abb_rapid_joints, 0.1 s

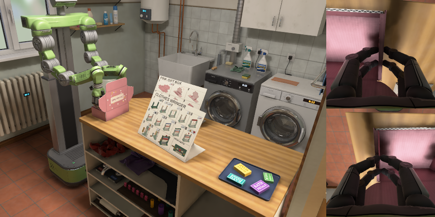R joints -11 13 41 61 63 -152 -18, 561 -105 943, 0 0 -100, -4 100 0, 0, tips 18 -8 147, 18 7 147, -18 8 146, -18 -7 146. L joints -10 6 55 44 48 -132 -29, 563 112 911, 0 0 -100, -5 100 0, 8, tips 19 12 146, 18 -11 145, -18 -12 145, -18 11 145. Torso joints 750. Base. Camera 1943 -1141 1739, -56 71 -43, 78 63 4
T_ROB_R: MoveAbsJ [-11.0,12.5,41.0,61.0,63.3,-151.7,-18.1], vmax, fine, tool0;
T_ROB_R: g_MoveTo 0.0;
T_ROB_R: Set_thumb [18.3,-7.7,146.6];
T_ROB_R: Set_index [18.4,7.3,146.5];
T_ROB_R: Set_middle [-18.4,8.0,146.5];
T_ROB_R: Set_ring [-18.4,-7.1,146.4];
T_ROB_L: MoveAbsJ [-10.1,6.0,55.0,44.1,48.5,-132.2,-28.8], vmax, fine, tool0;
T_ROB_L: g_MoveTo 7.7;
T_ROB_L: Set_thumb [18.9,12.4,145.5];
T_ROB_L: Set_index [18.4,-11.4,145.3];
T_ROB_L: Set_middle [-18.4,-12.4,144.8];
T_ROB_L: Set_ring [-18.4,11.5,145.2];
Set_torso [750.5];
Set_base [0.0,0.0,0.0];

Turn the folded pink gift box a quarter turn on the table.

T_ROB_R: MoveAbsJ [-11.0,13.1,37.9,62.4,60.7,-148.7,-20.6], vmax, fine, tool0;
T_ROB_R: Set_thumb [18.3,0.1,144.0];
T_ROB_R: Set_index [18.4,-2.3,142.5];
T_ROB_R: Set_middle [-18.4,-2.0,142.4];
T_ROB_R: Set_ring [-18.4,2.4,142.4];
T_ROB_L: MoveAbsJ [-10.0,6.4,54.6,43.9,48.3,-132.0,-29.1], vmax, fine, tool0;
T_ROB_L: g_MoveTo 4.5;
T_ROB_L: Set_thumb [18.9,10.7,145.5];
T_ROB_L: Set_index [18.4,-9.3,144.7];
T_ROB_L: Set_middle [-18.4,-11.9,144.8];
T_ROB_L: Set_ring [-18.4,9.4,144.7];
